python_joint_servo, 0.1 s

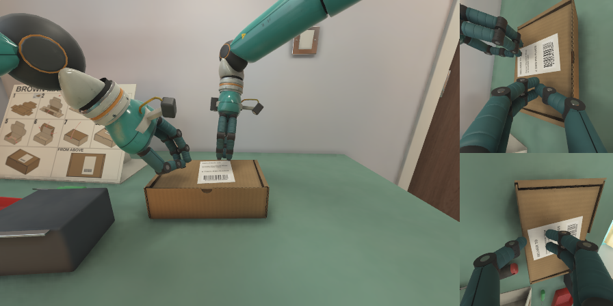R joints 113 53 -112 63 -47 73 46, 582 -227 96, -17 20 -97, -87 43 24, 30, tips 0 -24 146, 12 23 146, -12 23 146. L joints 82 34 -59 95 64 -53 39, 543 -108 109, 29 -63 -72, -71 36 -60, 0, tips 0 6 145, 12 -3 146, -12 -3 146. Torso joints 437. Base. Head -27 18. Camera 187 -42 238, 85 -43 -31, -45 -89 0
right.servo_j([1.970, 0.933, -1.947, 1.093, -0.821, 1.271, 0.811])
right.gripper.move(0.030)
right.move_thumb(0.000, -0.024, 0.146)
right.move_index(0.012, 0.023, 0.146)
right.move_middle(-0.012, 0.023, 0.146)
left.servo_j([1.429, 0.597, -1.031, 1.653, 1.113, -0.933, 0.676])
left.gripper.move(0.000)
left.move_thumb(0.000, 0.006, 0.145)
left.move_index(0.012, -0.003, 0.146)
left.move_middle(-0.012, -0.003, 0.146)
torso.move(0.437)
base.move(0.000, 0.000, 0.000)
head.move(-0.467, 0.317)

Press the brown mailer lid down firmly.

right.servo_j([1.970, 0.948, -1.950, 1.117, -0.826, 1.260, 0.816])
left.move_thumb(0.000, 0.005, 0.144)
left.move_index(0.012, -0.002, 0.146)
left.move_middle(-0.012, -0.002, 0.146)
